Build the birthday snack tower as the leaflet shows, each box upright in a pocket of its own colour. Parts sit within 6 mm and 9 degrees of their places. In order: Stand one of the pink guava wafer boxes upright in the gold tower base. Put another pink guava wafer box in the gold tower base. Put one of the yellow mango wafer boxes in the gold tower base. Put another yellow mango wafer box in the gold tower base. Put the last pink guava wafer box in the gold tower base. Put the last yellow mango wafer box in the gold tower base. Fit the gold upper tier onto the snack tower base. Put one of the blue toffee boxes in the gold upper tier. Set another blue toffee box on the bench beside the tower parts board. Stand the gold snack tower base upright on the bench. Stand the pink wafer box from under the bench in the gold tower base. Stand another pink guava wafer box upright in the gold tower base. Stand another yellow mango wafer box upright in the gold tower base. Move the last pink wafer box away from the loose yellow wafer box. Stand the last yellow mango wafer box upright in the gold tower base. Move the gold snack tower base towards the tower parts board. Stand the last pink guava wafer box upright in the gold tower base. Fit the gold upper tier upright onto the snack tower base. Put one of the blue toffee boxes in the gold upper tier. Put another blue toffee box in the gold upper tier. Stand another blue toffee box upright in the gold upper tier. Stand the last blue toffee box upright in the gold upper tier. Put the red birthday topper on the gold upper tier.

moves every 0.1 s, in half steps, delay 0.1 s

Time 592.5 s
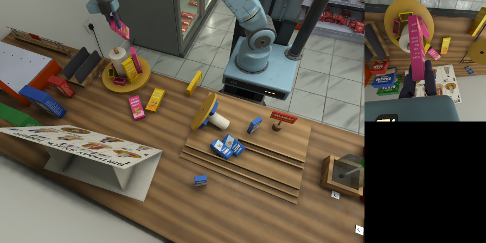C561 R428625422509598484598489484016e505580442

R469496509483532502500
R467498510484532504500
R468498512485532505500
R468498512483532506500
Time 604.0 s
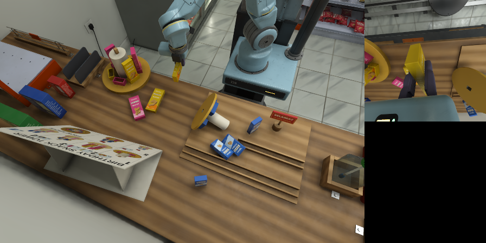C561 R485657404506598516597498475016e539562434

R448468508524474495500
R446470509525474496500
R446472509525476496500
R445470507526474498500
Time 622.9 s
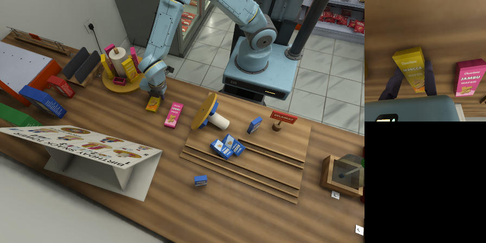C561 R462687384501600504595500469043e502584430

hold
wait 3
R500486500
R500468500
R501442502502502499500
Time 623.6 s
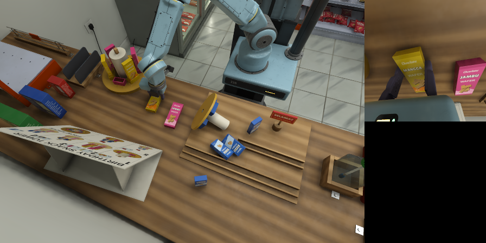C561 R462685384501600504595500469043e502583430

R502428504504506498500e529474514
R502432513508516498500
R503444523513526496500
R503460530514530493500
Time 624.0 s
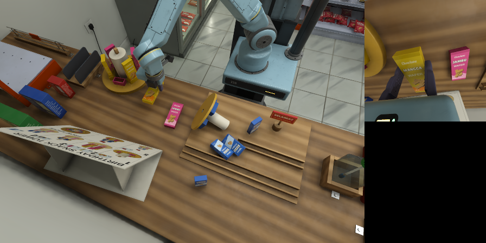C561 R463671386503600508592501460043e508578432

R503472530515532490500
R503480528515532490500
R502484526515532490500
R502484526513532489500
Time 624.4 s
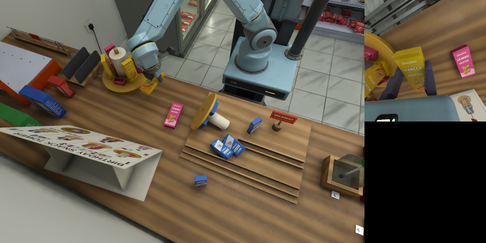C561 R464665392513598517580500440043e511576431

R500484527512532488500
R501486529512532488500
R500488527511532486500
R500488527511534486500
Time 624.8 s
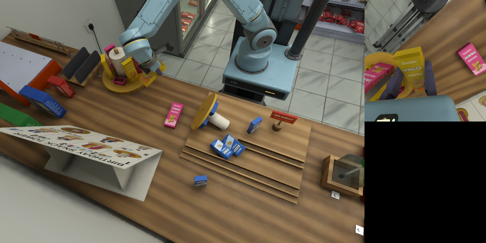C561 R464662398526594521562500422043e510577431

R500488527508532485500
R500488527508532485500
R498490528507534483500
R496490524505532484500e479514517
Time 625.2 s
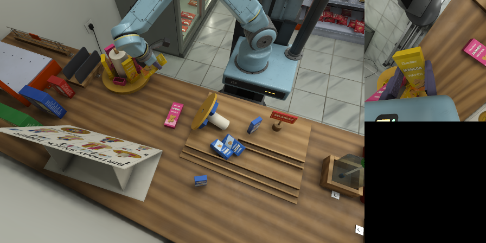C561 R464659404542589519541500409043e507579432

R496490524505532484500
R497490526505532482500
R495490525503532483500
R495490525501532484500
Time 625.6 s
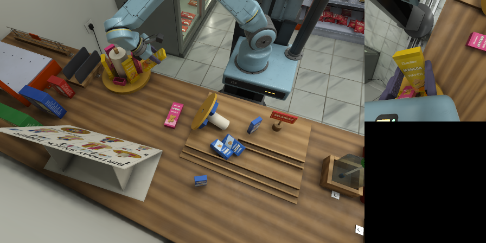C561 R463657409556582510517500402043e503582435

R494490523500534482500
R492490524498532483500
R491490522497532481500
R491490522497532481500
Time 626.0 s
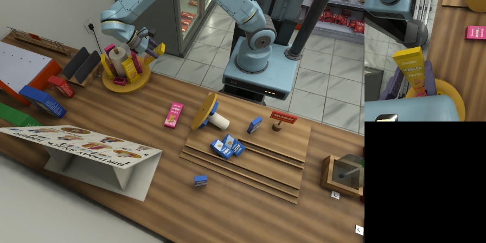C561 R461655414566575494493499400043e500585440

R489492523496532482500
R488492521494532483500
R488490521492532484500
R486490521492532484500
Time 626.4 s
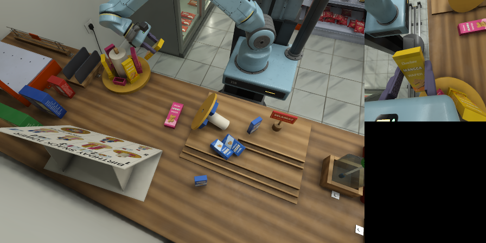C561 R459653419572565475468498405043e497588446

R484490521492534484500
R483492520490532485500
R483492520488532486500
R481492521488532486500
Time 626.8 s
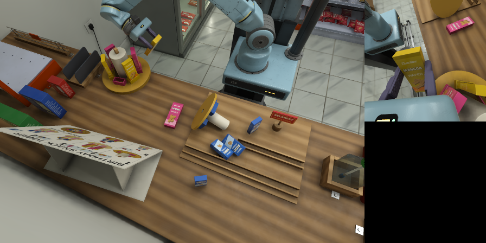C561 R455650423570554453446497416043e495590452

R480492519487532487500
R478492518487532487500
R476492519485532487500
R475492517486532489500
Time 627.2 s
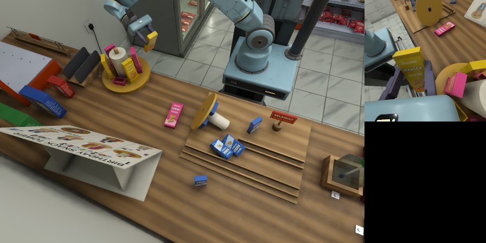C561 R451649427561541432427497432043e494592458

R475492517484532490500
R473494518482530491500
R470494517482532491500
R470494515483532493500
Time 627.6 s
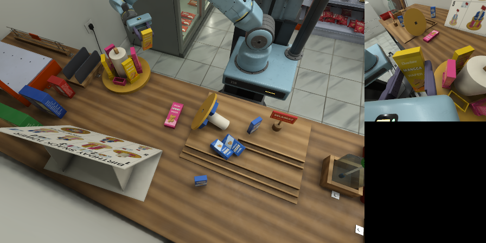C561 R445647431545528415412495452043e493594462

R469496513481532494500
R469496513481530494500
R467496514480532496500
R468496512481532498500
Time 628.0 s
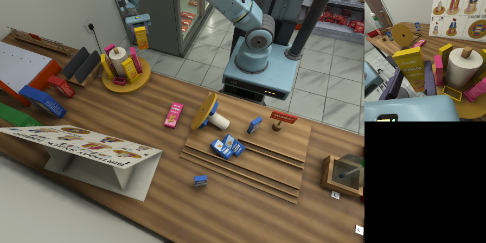C561 R438646434525513404403495475043e492596464

R465500511480532496500
R464500509479530499500
R462502510479532502500
R462504508480532501500
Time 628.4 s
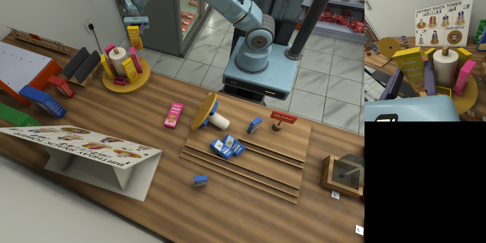C561 R430646436501498400400493499043e491597465

R460508504480530501500
R459520503481528503500
R459532503484524504500
R471536501490516503500
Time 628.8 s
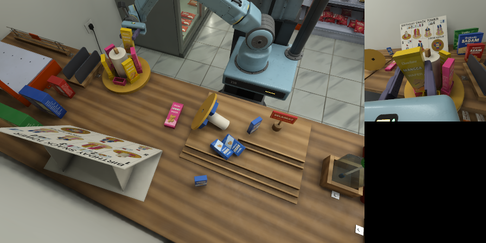C561 R421649438479484403403493522043e488601463

R488534499
R497526499498502501500
R500516500
hold
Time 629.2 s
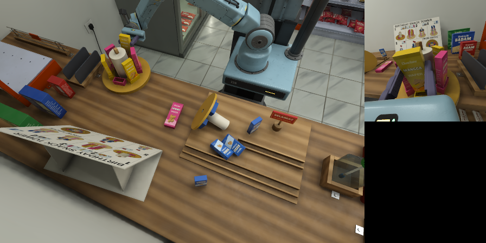C561 R418656438475480405404493527043e484607463

hold
R500500500
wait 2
R500504500
R500508500502498499500
R500508500
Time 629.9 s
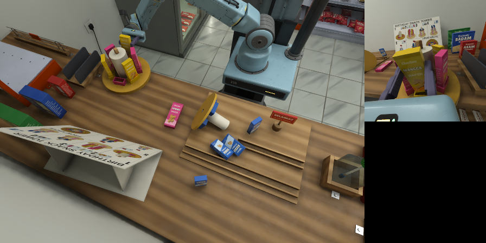C561 R418656437475481405404493527043e484608464

R503506501
R504504503
R504502503
R499506498506500495500
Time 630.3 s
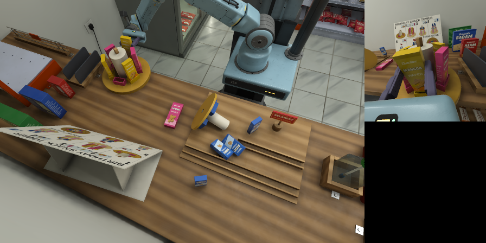C561 R419658438476481405404493526043e484608464

R494512492511500490500
R490518489516500488500
R490520489515500486500
R491518491513500489500
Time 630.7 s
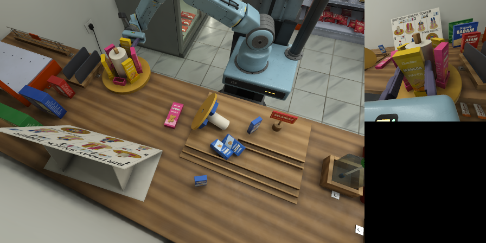C561 R418660436475489404403497526043e483608460

R496516496506500495500
R499510498503502496500
R500506500
R500502500500500500500
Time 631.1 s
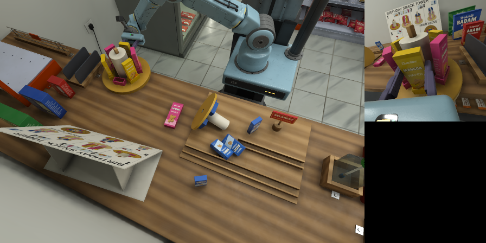C561 R417664435474497403403501526043e482609457

hold
hold
R500500500500500500510
R500500500500500500507
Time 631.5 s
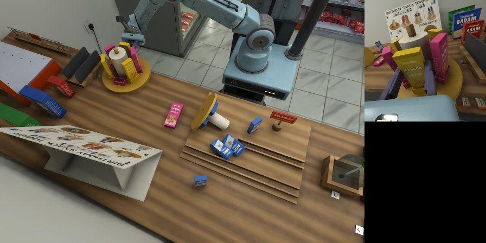C561 R417664435474497403403501526043e482609457

hold
hold
hold
hold
R501488506
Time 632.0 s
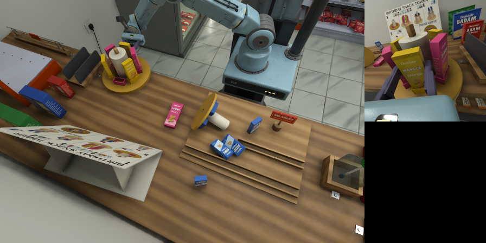C561 R417664435474497403403501526050e482609457

R502476513
R505456524
R507440532
R509436536
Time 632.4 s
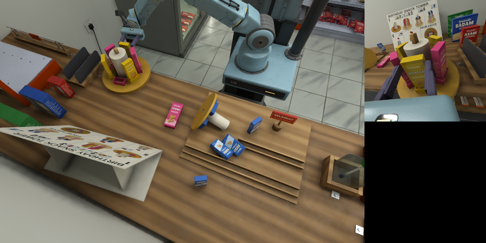C561 R417657439474497403403501526050e484606458

R509440531
R514448520502500499500
R519456506508502498500
R520466495518508496500
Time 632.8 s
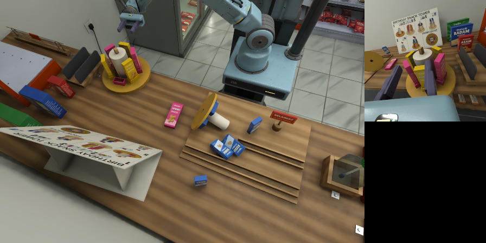C561 R420644445474498404404501526050e490598461

R519474488525512492481
R516482488529512490500
R514486488530512489500
R514486484530514489500
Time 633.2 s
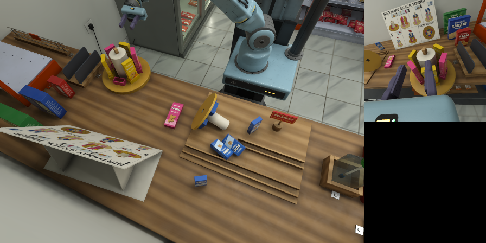C561 R424639443467518407406501534034e497588452

R513486482530514488500
R511488481531514487500
R508490480530514485500
R507492479529514486500
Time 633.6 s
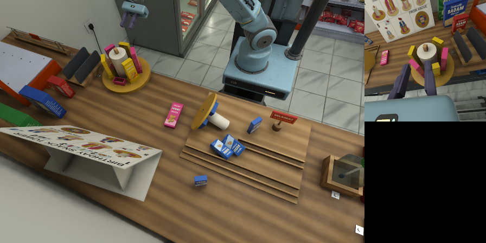C561 R427636439460541418410501544031e506579440

R504494476530514485500
R501496475530514483500
R496500475528514484500
R493504477529512481500
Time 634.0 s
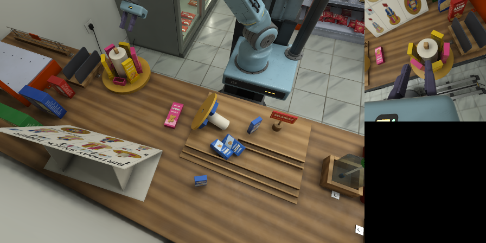C561 R427635434459563434415501553031e513575429

R488506477529512481500
R487508478527514482500
R485510478526514480500
R484512481526512480500
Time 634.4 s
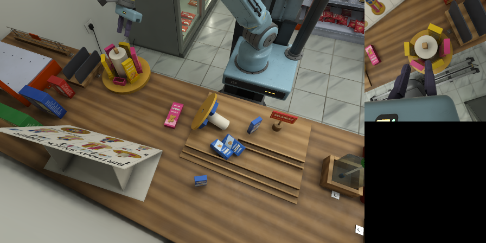C561 R425637429463580452421500561031e515577419

R483512484526512480500
R482512487523512479500
R479514486520510481500
R480514487515508486500
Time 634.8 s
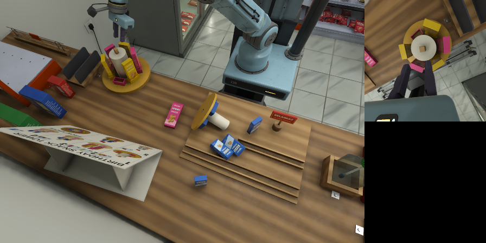C561 R421639425473592471427500568031e511583410

R483512488511506490500
R485510492
R488508495
R496502497500500500500
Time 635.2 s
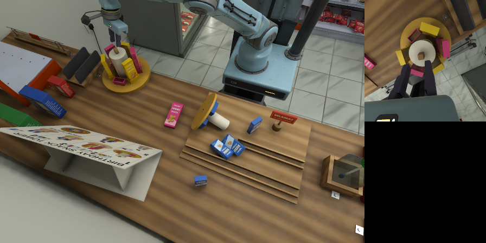C561 R417642423478595478429500571031e506589407

R500500500
hold
hold
hold
